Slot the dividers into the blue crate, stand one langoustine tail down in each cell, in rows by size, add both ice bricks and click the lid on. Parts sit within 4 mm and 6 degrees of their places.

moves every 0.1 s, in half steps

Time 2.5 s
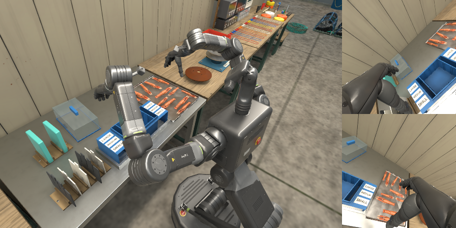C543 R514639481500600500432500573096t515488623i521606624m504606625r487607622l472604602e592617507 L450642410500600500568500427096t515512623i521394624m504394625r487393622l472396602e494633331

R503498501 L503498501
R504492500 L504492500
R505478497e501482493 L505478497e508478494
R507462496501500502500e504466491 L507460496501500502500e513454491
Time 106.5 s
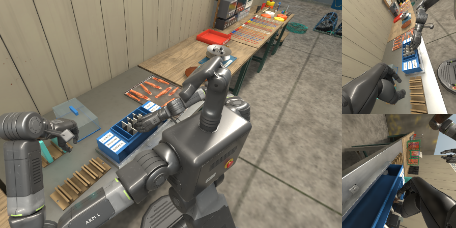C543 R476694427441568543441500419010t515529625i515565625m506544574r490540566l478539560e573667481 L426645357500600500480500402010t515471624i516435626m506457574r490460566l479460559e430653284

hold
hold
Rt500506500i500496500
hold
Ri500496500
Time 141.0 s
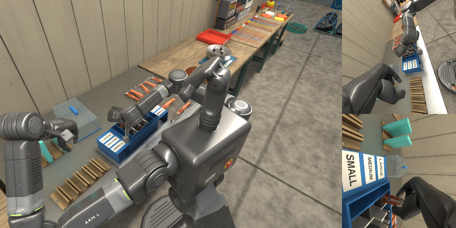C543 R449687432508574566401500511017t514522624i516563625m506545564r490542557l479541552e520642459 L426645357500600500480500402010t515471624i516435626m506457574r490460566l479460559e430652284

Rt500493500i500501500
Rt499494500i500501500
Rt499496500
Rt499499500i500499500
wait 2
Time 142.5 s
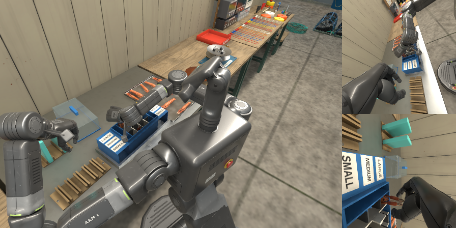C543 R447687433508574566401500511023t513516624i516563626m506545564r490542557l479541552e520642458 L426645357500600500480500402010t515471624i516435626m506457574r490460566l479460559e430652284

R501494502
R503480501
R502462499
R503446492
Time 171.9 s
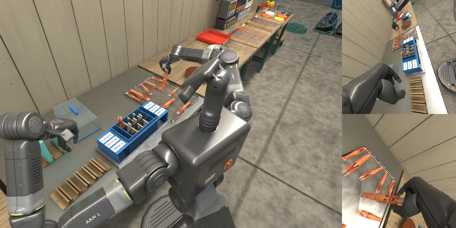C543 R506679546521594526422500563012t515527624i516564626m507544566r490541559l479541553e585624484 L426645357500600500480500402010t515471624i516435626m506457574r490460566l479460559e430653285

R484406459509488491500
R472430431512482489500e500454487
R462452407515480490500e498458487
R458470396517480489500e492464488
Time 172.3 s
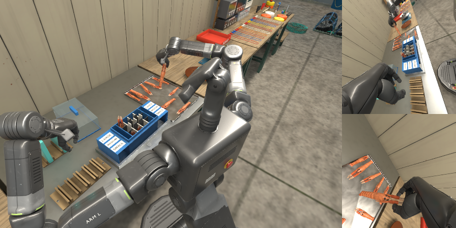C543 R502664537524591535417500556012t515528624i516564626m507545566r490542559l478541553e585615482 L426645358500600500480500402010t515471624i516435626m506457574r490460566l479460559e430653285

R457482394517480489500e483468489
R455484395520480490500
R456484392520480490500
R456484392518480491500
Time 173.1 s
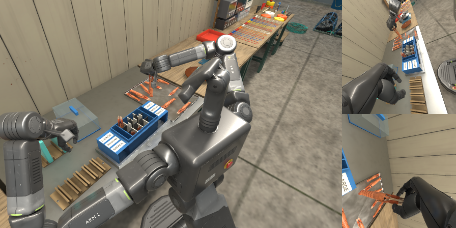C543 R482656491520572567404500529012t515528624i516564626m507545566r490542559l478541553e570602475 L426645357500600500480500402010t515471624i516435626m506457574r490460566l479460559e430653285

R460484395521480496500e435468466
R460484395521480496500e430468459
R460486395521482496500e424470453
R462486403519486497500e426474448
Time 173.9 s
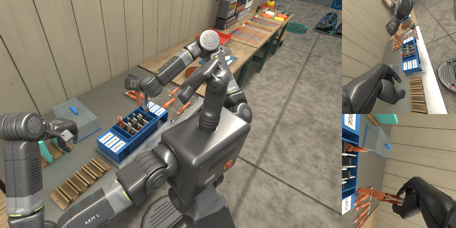C543 R468650457509553584401500510012t516528624i516564626m507545566r490542559l478541553e546592459 L426645357500600500480500402010t515471624i516435626m506457574r490460566l479460559e430653285

hold
hold
hold
hold
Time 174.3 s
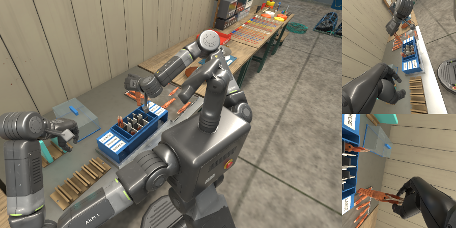C543 R468650457509553584401500510012t516528624i516564626m507545566r490542559l478541553e546592459 L426645357500600500480500402010t515471624i516435626m506457574r490460566l479460559e430653285

R502500504493500504500
R502500504486500507500
R503500505484500508500
R503500505486500507500
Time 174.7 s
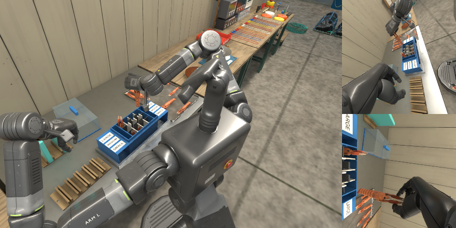C543 R468651457507559580401497511012t516528624i516564626m507545566r490542559l478541553e548594461 L426645357500600500480500402010t515471624i516435626m506457574r490460566l479460559e430653285

R502500504489500505500
hold
hold
hold
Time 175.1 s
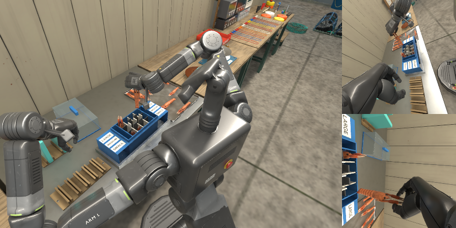C543 R468651457505563577401495511012t516528624i516564626m507545566r490542559l478541553e550595463 L426645357500600500480500402010t515471624i516435626m506457574r490460566l479460559e430653285

hold
hold
hold
R502498504
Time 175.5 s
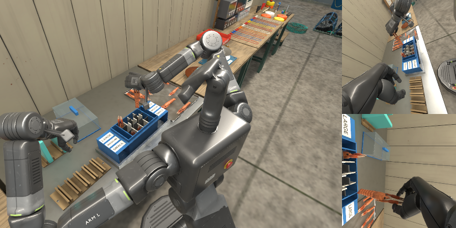C543 R468651457505563577401495511012t516528624i516564626m507545566r490542559l478541553e550595463 L426645357500600500480500402010t515471624i516435626m506457574r490460566l479460559e430653285

R502498504
hold
hold
R503522501
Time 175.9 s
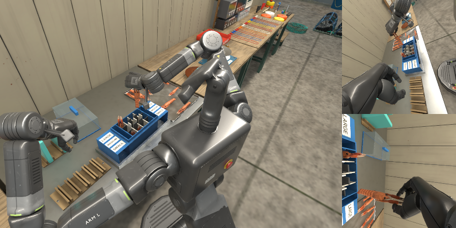C543 R468651458505563577401495511012t516528624i516564626m507545566r490542559l478541553e550595463 L426645357500600500480500402010t515471624i516435626m506457574r490460566l479460559e430653285

R503546501e481516503
R503568501e471528506
R503576501e467534506
R503584501e465540507
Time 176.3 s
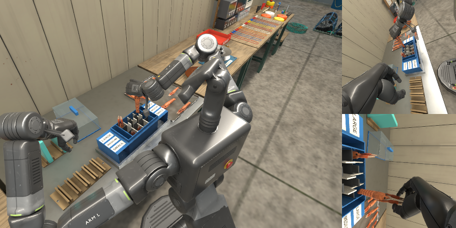C543 R468663458505563577401495511012t516528624i516564626m507545566r490542559l478541553e545600464 L426645357500600500480500402010t515471624i516435626m506457574r490460566l479460559e430653285

R501584502e464542505
R501582502t501506499
R503576501e469562514
R503562501e479566520
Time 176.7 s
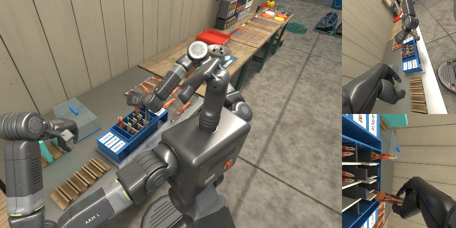C543 R468680458505563577401495511012t516527624i516564626m507545566r490542559l478541553e539610466 L426645357500600500480500402010t515471624i516435626m506457574r490460566l479460559e430653285

R503546501
R503524501
R503508501
hold
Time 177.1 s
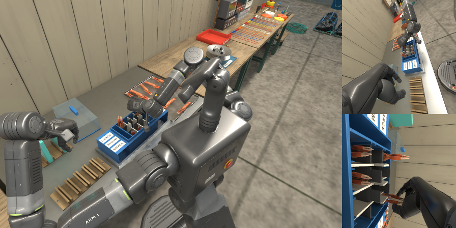C543 R468687458505563577401495511012t516527624i516564626m507545566r490542559l478541553e537616468 L426645357500600500480500402010t515471624i516435626m506457574r490460566l479460559e430653285

hold
hold
R500500500499500503500
hold
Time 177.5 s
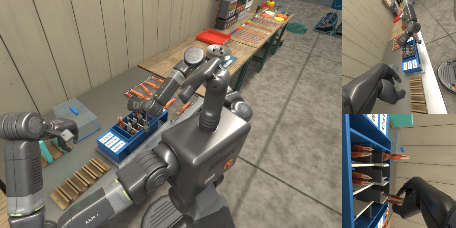C543 R468687458505563577401495511012t516527624i516564626m507545566r490542559l478541553e537617468 L426645357500600500480500402010t515471624i516435626m506457574r490460566l479460559e430653285

R502502499
R503504501e497518504
Re502518508
hold
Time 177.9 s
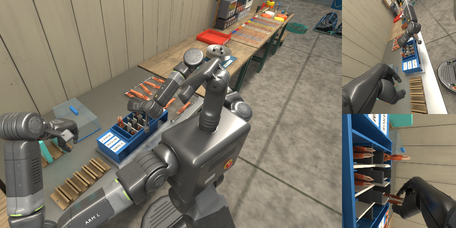C543 R468687458505563577401494511012t516527624i515564626m507545566r490542559l478541553e537619469 L426645357500600500480500402010t515471624i516435626m506457574r490460566l479460559e430653285

hold
hold
Rt499494500i500499500l501500500
Ri500499500
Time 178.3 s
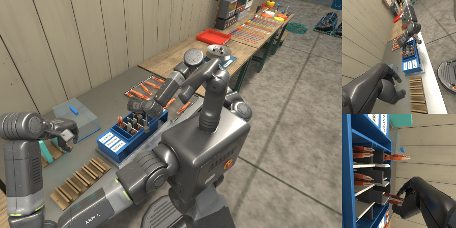C543 R468687458505564577401494511014t515525624i515564626m507545566r490542559l479541553e537619469 L426645357500600500480500402010t515471624i516435626m506457574r490460566l479460559e430653285

Rt500494500i500501500
Rt500494500i500501500
Rt499494500
Rt499494500
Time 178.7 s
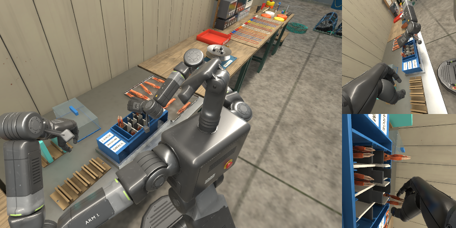C543 R468688458505564577401494511022t515517624i516565626m507545566r490542559l479541553e537619470 L426645357500600500480500402010t515471624i516435626m506457574r490460566l479460559e430653285

Rt499496500i500499500
hold
hold
hold
R500498500
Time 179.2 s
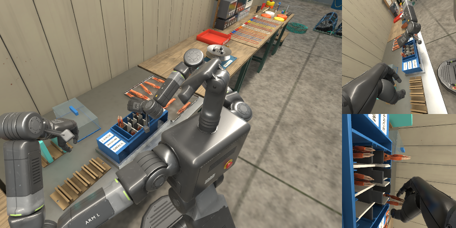C543 R468688458505564577401494511025t514515624i516564626m507545566r490542559l479541553e537619469 L426645357500600500480500402010t515471624i516435626m506457574r490460566l479460559e430653285

R498498501
R496498502
hold
R498498501
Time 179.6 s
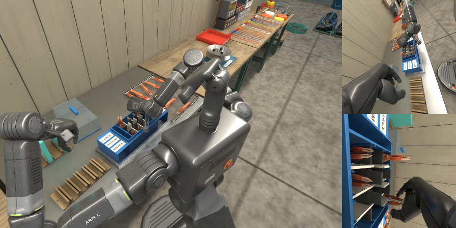C543 R467687458505564577401494511025t514515624i516564626m507545566r490542559l479541553e537619469 L426645357500600500480500402010t515471624i516435626m506457574r490460566l479460559e430653285

R496498502
R496498502
R496498502
hold
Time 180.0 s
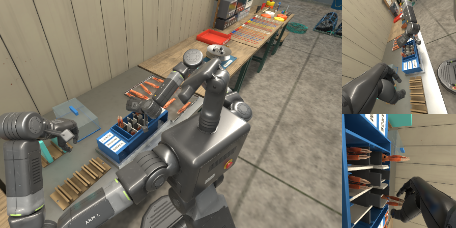C543 R466687458505564577401494511025t514515624i516564626m507545566r490542559l479541553e537619469 L426645357500600500480500402010t515471624i516435626m506457574r490460566l479460559e430653285

R501494502
R503480501
R503462501499500498500
R504446494495500496500
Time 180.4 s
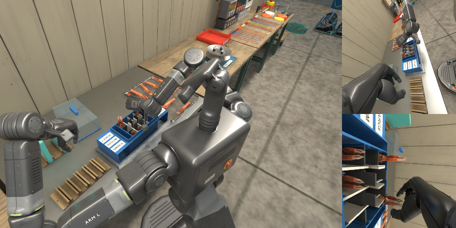C543 R466684458505564577401495511025t514515624i516564626m507545566r490542559l479541553e538617469 L426645357500600500480500402010t515471624i516435626m506457574r490460566l479460559e430653285

R502434486493500495500e513458491
R502432474487500496500e516458492
R504438469481500498500e518466495
R505450470481500498500
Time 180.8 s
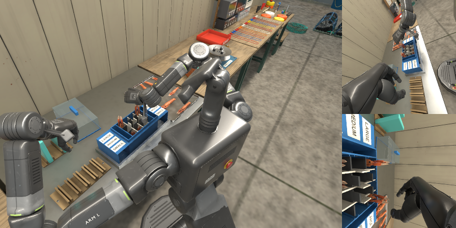C543 R466671453507570571401498511025t514515624i516564626m507545566r490542559l479541553e541610468 L426645357500600500480500402010t515471624i516435626m506457574r490460566l479460559e430653285

R504464478486500498500
R503480489
hold
hold
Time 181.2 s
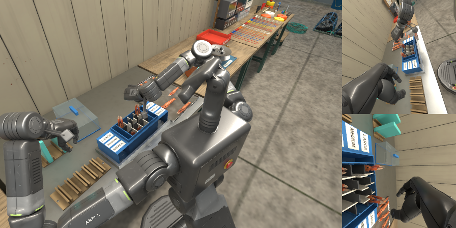C543 R467667450507574567401500511025t514515624i516564626m507545566r490542559l479541553e543608468 L426645357500600500480500402010t515471624i516435626m506457574r490460566l479460559e430653285

hold
L519482515t500499500
L537466528
L556448543
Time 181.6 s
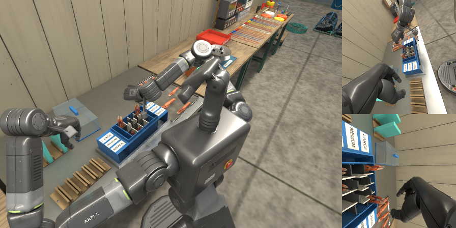C543 R466667450507574567401500511025t514515624i516564626m507545566r490542559l479541553e543608468 L429642360500600500480500402010t515471624i516435626m506457574r490460566l479460559e429648285

L566442550
L559446546
L545460535
L523478519501498497500
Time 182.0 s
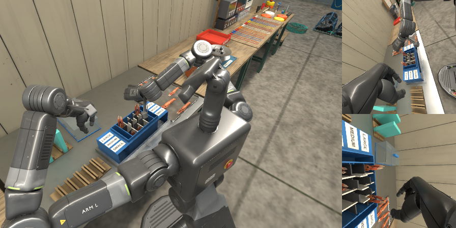C543 R467667450507574567401500511025t514515624i516564626m507545566r490542559l479541553e543608468 L440632369499600499480499402009t515470624i516435626m506457574r490460566l479460559e429631286

hold
hold
hold
R503498501
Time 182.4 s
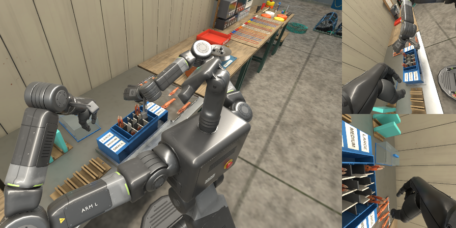C543 R466667450507574567401500511025t514515624i516564626m507545566r490542559l479541553e543608468 L441631369500600500481500402009t515470624i516435626m506457574r490460566l479460559e429630287

B500499502
B499497508
B498494517
B497491526
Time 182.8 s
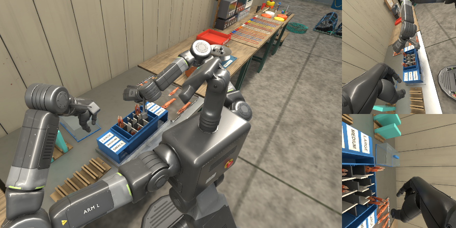C543 R465667448506574567400500509025t514515624i516564626m507545566r490542559l479541553e542608468 L442631367501600500483500401009t515470624i516435626m506457574r490460566l479460559e432630284

B496488534
B496485543
B495483550
B495480558
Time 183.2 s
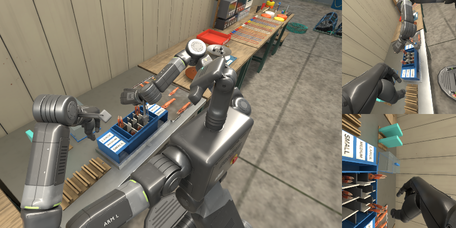C543 R462667441498574567400500497025t514515624i516564626m507545566r490542559l479541553e535608470 L448631358500600500495500400009t515470624i516435626m506457574r490460566l479460559e448630274

B494478563
B494476569
B493474573
B493472579
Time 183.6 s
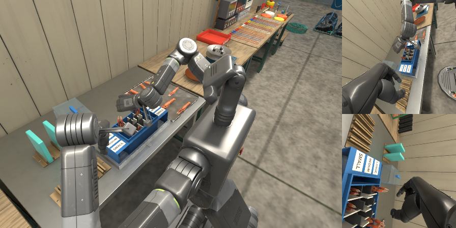C543 R458667428484574565403500477025t514515624i516564626m507545566r490542559l479541553e523608472 L461631344500600500515500401009t515470624i516435626m506457574r490460566l479460559e478630262

B492471581
B493471583
B493471583
B493470585
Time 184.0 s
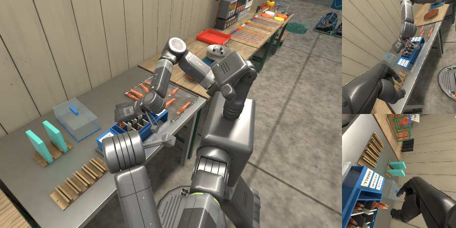C543 R457667412469574559411500454025t514515624i516564626m507545566r490542559l479541553e510608470 L480631331500600500539500408009t515470624i516435626m506457574r490460566l479460559e516630256

B492470583
B493472581
B493473578
B493474575
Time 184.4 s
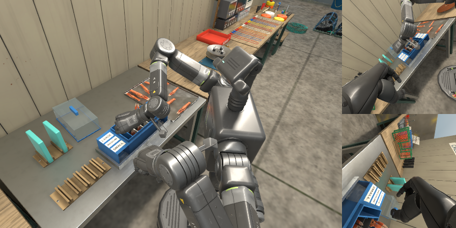C543 R459667397456574550425500434025t514515624i516564626m507545566r490542559l479541553e497608465 L502631324500600500560500420009t515470624i516435626m506457574r490460566l479460559e554630259

B493475571
B494477566
B495479559
B495481552
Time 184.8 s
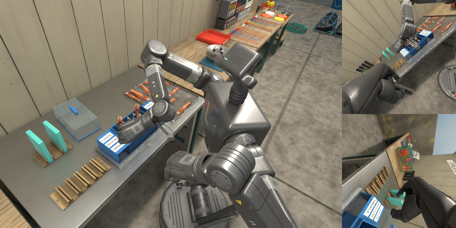C543 R464667385447574541439500420025t514515624i516564626m507545566r490542559l479541553e487608459 L520631321500600500574500433009t515470624i516435626m506457574r490460566l479460559e584630268

B496484544
B496488536
B497491528
B498494519
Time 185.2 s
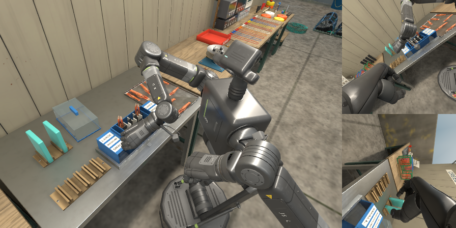C543 R468667378442574534449500414025t514515624i516564626m507545566r490542559l479541553e483608455 L530631322500600500581500442009t515470624i516435626m506457574r490460566l479460559e600631276

B499496510
hold
hold
hold
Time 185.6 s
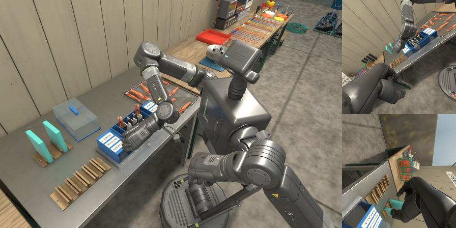C543 R468667377442574533450500413025t514515624i516564626m507545566r490542559l479541553e482608454 L532631322500600500582500443009t515470624i516435626m506457574r490460566l479460559e603630278

hold
hold
R496502527t501505500i500502500m499499509r500499507l500498507
R491506554t501511500
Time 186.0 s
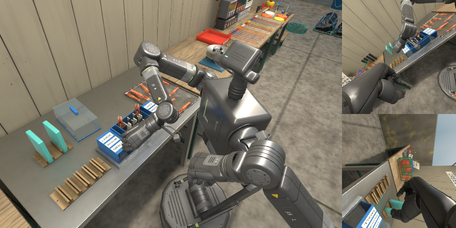C543 R468667379442574533450500413024t514515624i516564626m507544567r490541560l479541554e481608456 L532631321500600500582500443009t515470624i516435626m506457574r490460566l479460559e602630278

R486510583499502498500t501505500i500498499r500499506
R482514601499504498500t501512498i501488496m500501500r500500501l501500500e498506593
R480514611497506495500t500504500i499500500m500500501r500500501l501500500e504510610
R479514614495508491500t500504500e512518620
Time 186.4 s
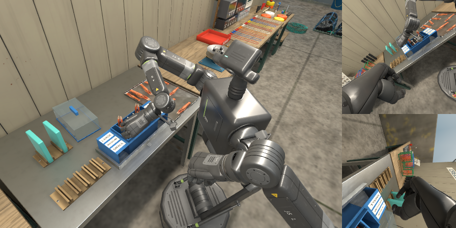C543 R465670397444575534448500414009t516527624i516558624m506544573r490540565l479539559e481610475 L531631322500600500582500443009t515470624i516435626m506457574r490460566l479460559e602630278

R479512614494508488500i500503501m500500501e522526630
R478514615490508485500t500501500i500503500e536532637
R478512615488508481500
R478512615487508480500
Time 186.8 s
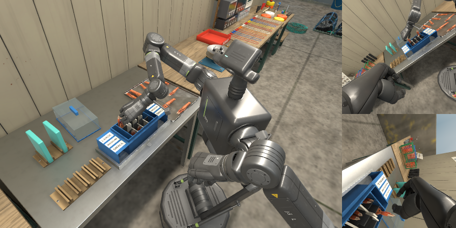C543 R461673420454583531444500417012t516527624i516564625m506544574r490540566l479539560e488616503 L532631322500600500582500443009t515470624i516435626m506457574r490460566l479460559e603631278

R478512615486508480500
R477514613486510482500
R479514612486510482500
R481514613489508483500
